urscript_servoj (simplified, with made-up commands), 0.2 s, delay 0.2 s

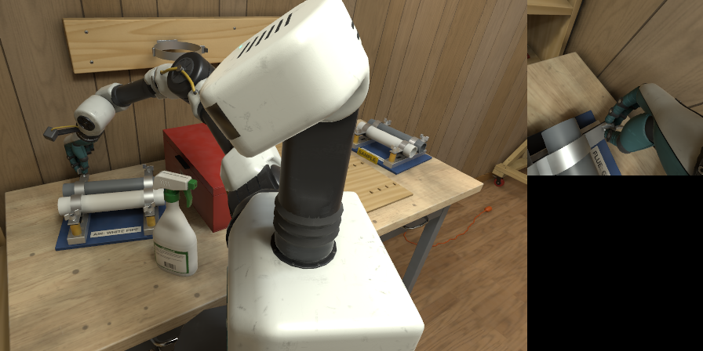R joints -41 119 60 -63 30 -153, 499 -637 105, 0 -1 -100, 73 -68 1, 7, tips 15 34 124, 24 54 125, 7 57 126, -10 43 56, -22 42 51. Torso joints 343. Base. Camera 88 263 666, -11 -84 -53, -99 8 8
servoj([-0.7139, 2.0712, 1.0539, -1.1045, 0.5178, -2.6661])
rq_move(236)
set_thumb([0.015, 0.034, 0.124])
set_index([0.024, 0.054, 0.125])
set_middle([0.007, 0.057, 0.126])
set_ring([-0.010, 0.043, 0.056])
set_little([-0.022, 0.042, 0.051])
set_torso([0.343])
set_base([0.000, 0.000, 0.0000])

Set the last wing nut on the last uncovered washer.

servoj([-0.7500, 2.0846, 1.0519, -1.1236, 0.4950, -2.6045])
rq_move(255)
set_thumb([0.016, 0.051, 0.118])
set_index([0.022, 0.047, 0.122])
set_middle([0.006, 0.048, 0.121])
set_little([-0.021, 0.041, 0.051])
set_base([0.000, 0.000, 0.0001])
